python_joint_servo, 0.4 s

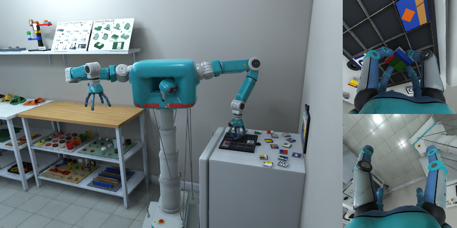R joints 49 83 -30 128 101 -102 -33, 335 -349 334, 0 0 -100, 0 100 0, 126, tips 0 -73 123, 72 0 123, 0 72 123, -72 0 123. L joints -60 88 -8 131 -140 40 -39, 64 479 37, 1 0 -100, 13 -99 0, 40, tips 0 25 123, 27 0 123, 0 -28 123, -26 0 123. Torso joints 593. Base. Camera 1764 307 756, -94 -15 -31, -14 99 -4
right.servo_j([0.862, 1.457, -0.527, 2.231, 1.764, -1.781, -0.577])
right.gripper.move(0.126)
right.move_thumb(0.000, -0.073, 0.123)
right.move_index(0.072, 0.000, 0.123)
right.move_middle(0.000, 0.072, 0.123)
right.move_ring(-0.072, 0.000, 0.123)
left.servo_j([-1.053, 1.540, -0.137, 2.286, -2.442, 0.701, -0.673])
left.gripper.move(0.040)
left.move_thumb(0.000, 0.025, 0.123)
left.move_index(0.027, 0.000, 0.123)
left.move_middle(0.000, -0.028, 0.123)
left.move_ring(-0.026, 0.000, 0.123)
torso.move(0.593)
base.move(0.000, 0.000, 0.000)

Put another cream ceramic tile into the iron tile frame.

right.servo_j([0.864, 1.457, -0.526, 2.230, 1.766, -1.782, -0.577])
left.servo_j([-1.149, 1.635, -0.197, 2.279, -2.636, 0.563, -0.839])
left.gripper.move(0.025)
left.move_thumb(0.000, 0.014, 0.119)
left.move_index(0.012, 0.000, 0.117)
left.move_middle(0.000, -0.012, 0.117)
left.move_ring(-0.010, 0.000, 0.116)
torso.move(0.592)
